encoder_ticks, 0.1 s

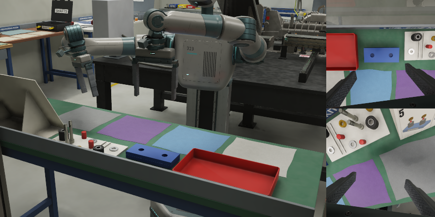R joints 81 72 -61 110 -76 103 -100, 501 -417 171, -2 21 -98, -63 -76 -15, 128. L joints 111 2 -96 58 -70 97 -123, 687 -43 258, 0 0 -100, 0 -100 0, 128. Torso joints 627. Base. Camera 1837 370 645, -89 -30 -34, -32 95 1
2966,2864,1351,3295,1189,3219,910,128,3306,2069,960,2713,1251,3146,645,128,627,0,0,2048

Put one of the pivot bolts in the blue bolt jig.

3031,2806,1290,3289,1177,3228,939,128,3304,2070,959,2716,1250,3143,647,128,629,0,0,2048
